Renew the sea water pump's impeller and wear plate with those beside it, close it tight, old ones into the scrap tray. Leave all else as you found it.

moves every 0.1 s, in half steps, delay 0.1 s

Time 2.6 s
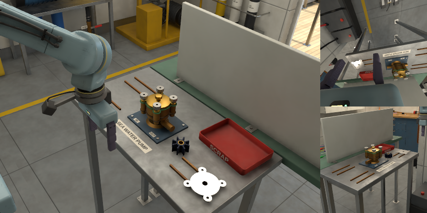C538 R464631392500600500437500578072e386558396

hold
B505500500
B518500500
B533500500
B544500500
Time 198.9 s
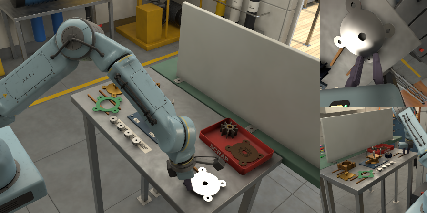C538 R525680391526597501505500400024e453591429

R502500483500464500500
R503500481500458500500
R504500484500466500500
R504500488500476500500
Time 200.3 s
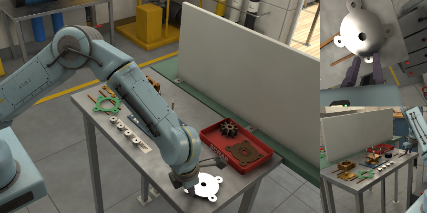C538 R526680386524597510539500408031e454590418

R502512501
R504510505
R504504505
R503500504
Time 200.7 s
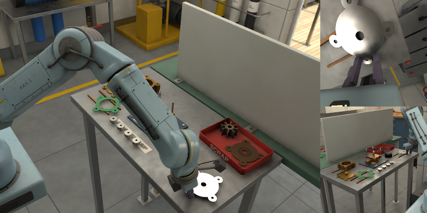C538 R526682386524597510539500408028e455591419

hold
R502500501
R504500502500500500484
hold
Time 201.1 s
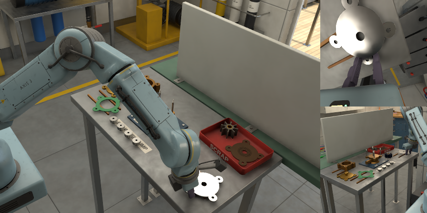C538 R526682386524597510539500408028e455591419

R502500501
hold
hold
hold
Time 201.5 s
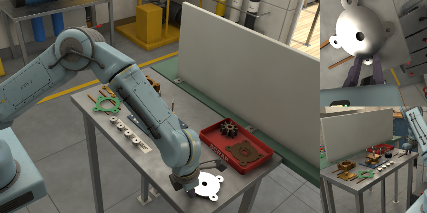C538 R527682387524597510539500408025e455591419

hold
hold
hold
hold
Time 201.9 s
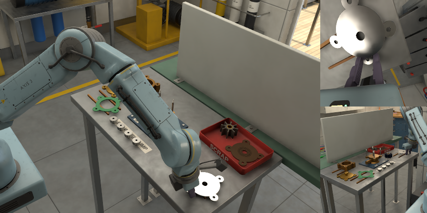C538 R527682387524597510539500408024e455591419

R502500501
hold
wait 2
R500480500
R500458500
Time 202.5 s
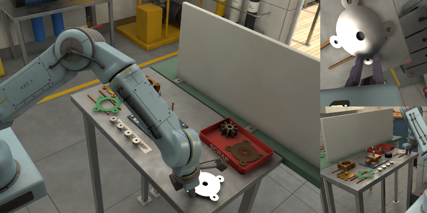C538 R527682387524597510539500408024e455591419

R500432500
R500412500
R500396500
R498396504
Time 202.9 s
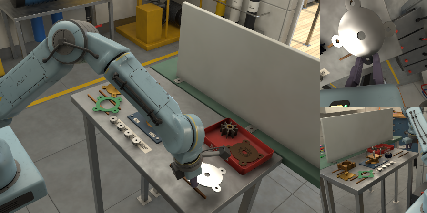C538 R527666387524597510539500408024e449585420

R496404512500494500500
R491420527501486498500
R483448552501474498500
R474478579501464498500
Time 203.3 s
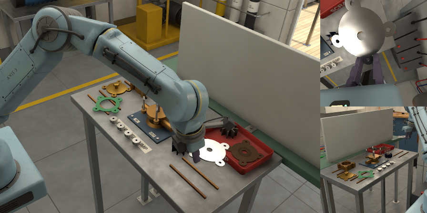C538 R525646391523597512546500411024e441578421

R469494596502456496500
R464498603504452497500
R462498606503448499500
R463500604503450499500
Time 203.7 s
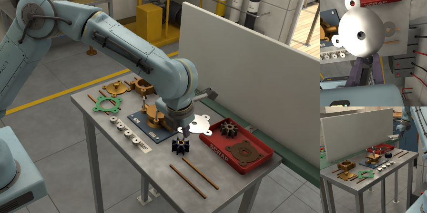C538 R518645412519596520574500432024e433572426

R464500603504452497500
R463498604505450498500
R464498601504450500500
R465504595503454499500
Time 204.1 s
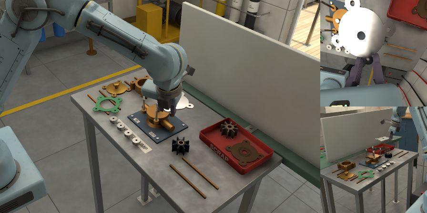C538 R510645435511595528594500465024e427569429

R472522578503464499500
R480540553502476501500
R492544525502488501500
R496536507502496501500
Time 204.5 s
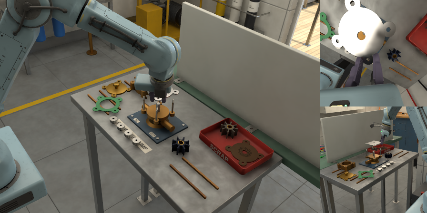C538 R505652450504595531599500489024e428571433

R498518499
R500504500
hold
hold
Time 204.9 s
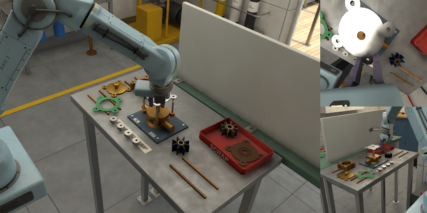C538 R504655451503595531599500490024e429571433

hold
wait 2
R500500500504500500500
R500504500507500499500
R501508498507502499500
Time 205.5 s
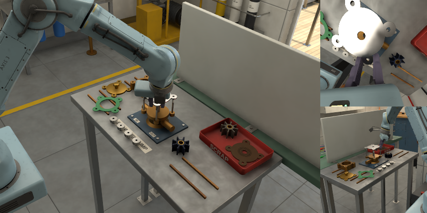C538 R504656451503594533599500489024e430571432

R500508500
R500508500
R500510500
R500510500
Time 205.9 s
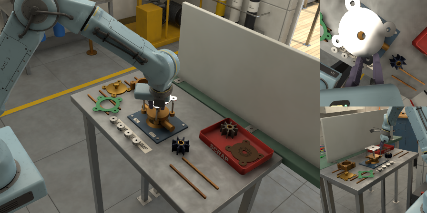C538 R504658451504594535599500489024e430572432

R500510500
R498508499
R498508499
R500510500
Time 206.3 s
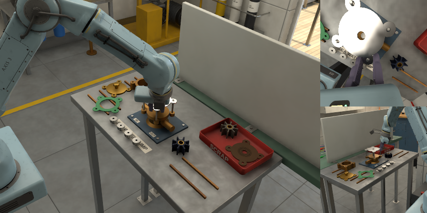C538 R504660451504594534599500489024e431572432

R500510500
R500508500
R500508500
R500510500
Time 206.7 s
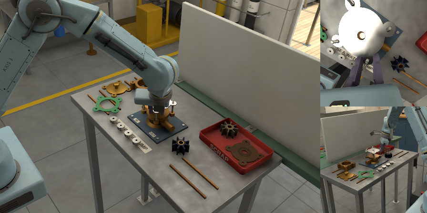C538 R504663451504594534599500489024e432573433

R500510500
R500508500
R500510500
R500510500
